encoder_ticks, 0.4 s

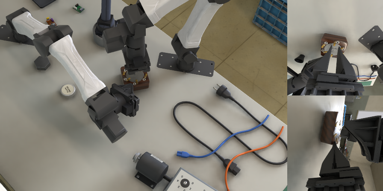R joints 51 64 48 82 21 -29, 214 132 43, -78 52 -34, -41 -2 91, 0. L joints 58 -17 132 65 96 82, 138 129 62, 10 5 -99, -41 91 0, 19. Camera 908 300 1171, -51 -9 -86, -20 98 2
2628,2777,2596,2977,2282,1720,0,2706,1851,3547,2787,3145,2985,19

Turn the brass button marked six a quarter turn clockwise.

2628,2777,2596,2977,2282,1720,0,2708,1855,3562,2763,3143,2985,19
